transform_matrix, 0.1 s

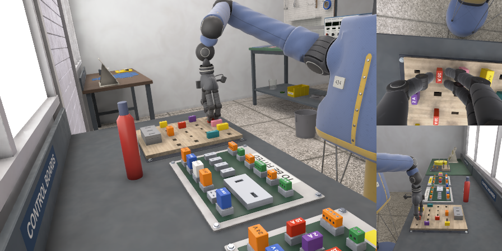R 573 -311 990, 0 0 -100, -6 100 0, 22, tips 0 -23 177, 15 22 178, -15 22 178. Base. Camera 932 838 1330, -21 -93 -30, -96 25 -11
matrix: -0.998 -0.063 0.001 0.573 -0.063 0.998 0.001 -0.311 -0.001 0.001 -1.000 0.990; gripper: 0.022; thumb: 0.000 -0.023 0.177; index: 0.015 0.022 0.178; middle: -0.015 0.022 0.178
base: 0.000 0.000 0.000

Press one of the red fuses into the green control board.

matrix: -0.998 -0.063 0.001 0.572 -0.063 0.998 0.001 -0.311 -0.001 0.000 -1.000 0.990; middle: -0.015 0.021 0.178
